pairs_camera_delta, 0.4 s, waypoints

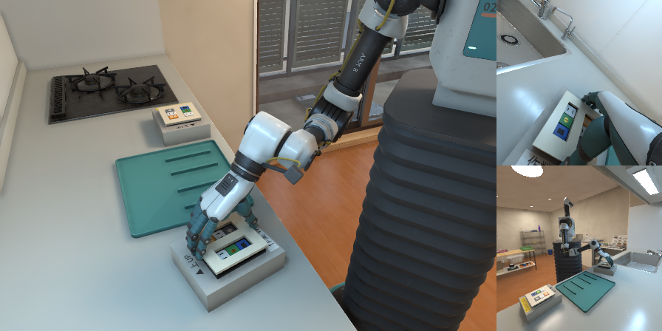R -43 147 738, -1 84 54, -80 32 -50, 96, tips 15 -19 120, 21 111 121, 4 111 123, -12 110 120, -28 103 103. Base. Camera 616, 0 -82 -57

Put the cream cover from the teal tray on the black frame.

position x=+0 y=+8 z=+7 rotation rx=+0.0 ry=-0.1 rz=+0.1 thumb thumb_x=-3 thumb_y=+10 thumb_z=+2 index index_x=+0 index_y=-10 index_z=+3 middle middle_x=+0 middle_y=-9 middle_z=+2 ring ring_x=+1 ring_y=-10 ring_z=+3 little little_x=+0 little_y=+0 little_z=+0
